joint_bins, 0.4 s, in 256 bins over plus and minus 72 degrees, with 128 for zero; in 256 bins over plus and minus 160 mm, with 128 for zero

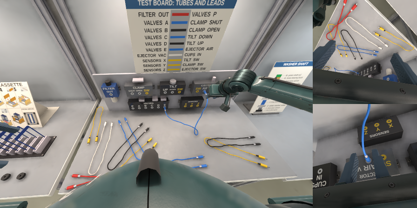R joints 78 69 -83 114 56 -66 56, 520 -320 223, 56 -4 -82, 7 100 -1, 28. L joints 93 117 -84 122 112 -85 -56, 266 436 284, 19 -33 -92, 88 47 2, 110. Torso joints 500. Base. Head -3 45. Camera 110 -4 591, 71 -4 -71, -5 -100 0

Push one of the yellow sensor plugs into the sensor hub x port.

126 111 123 158 115 87 190 66 128 128 128 128 128 128 128 255 128 128 128 128 128 128
